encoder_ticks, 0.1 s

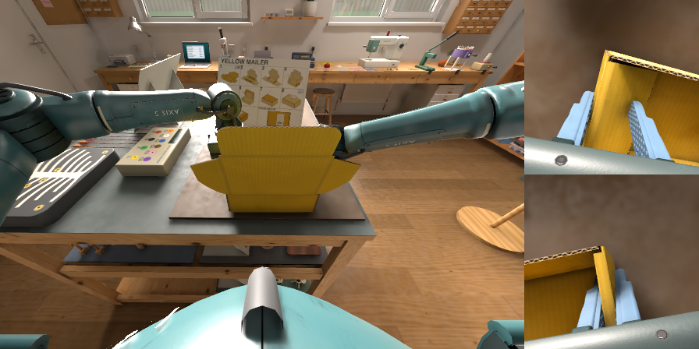R joints 114 33 -125 111 -112 57 86, 523 -138 40, 51 0 -86, 1 -100 1, 9. L joints 100 25 -98 90 -84 82 66, 499 72 70, 7 -4 -100, 4 -100 4, 40. Torso joints 254. Base. Head 0 42. Camera 112 0 409, 74 0 -67, 0 -100 0
3342,2420,625,3307,769,2697,3023,9,3183,2329,930,3067,1096,2982,2802,40,254,0,0,2048,2049,2525

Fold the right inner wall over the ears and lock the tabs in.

3341,2420,625,3312,759,2690,3022,0,3198,2333,877,3163,939,2922,2918,30,253,0,0,2048,2049,2525
